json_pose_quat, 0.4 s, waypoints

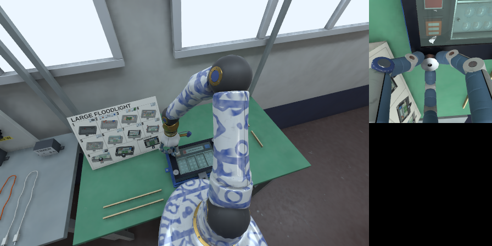R 424 79 887, -6 9 -99, -85 52 10, 21, tips 0 -19 146, 16 8 146, -17 9 146. Base. Camera 13 128 1605, 61 -19 -77, -29 -96 0
{"arm": {"position": [0.424, 0.079, 0.887], "rotation": [0.003, 0.485, -0.873, -0.053], "gripper": 0.021, "thumb": [0.000, -0.019, 0.146], "index": [0.016, 0.008, 0.146], "middle": [-0.017, 0.009, 0.146]}, "base": [0.000, 0.000, 0.000]}

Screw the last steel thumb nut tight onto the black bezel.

{"arm": {"rotation": [0.003, 0.484, -0.873, -0.053], "gripper": 0.029, "thumb": [0.000, -0.024, 0.146], "index": [0.021, 0.011, 0.147], "middle": [-0.021, 0.012, 0.146]}}
